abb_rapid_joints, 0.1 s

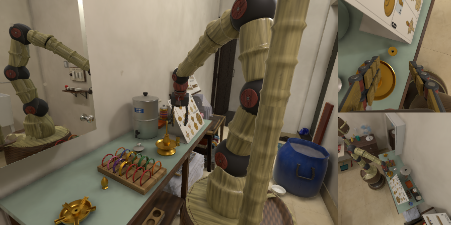R joints 37 -16 23 116 -13 43 43, 361 -301 170, 10 -27 -96, -95 -32 -1, 56. Torso joints 30. Base. Camera 8 547 501, 42 -86 -29, -89 -45 2
MoveAbsJ [37.1,-16.0,23.4,116.3,-12.7,42.5,42.6], vmax, fine, tool0;
g_MoveTo 56.0;
Set_torso [30.1];
Set_base [0.0,0.0,0.0];

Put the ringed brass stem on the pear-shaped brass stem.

MoveAbsJ [36.3,-11.7,25.9,114.0,-16.3,40.3,53.4], vmax, fine, tool0;
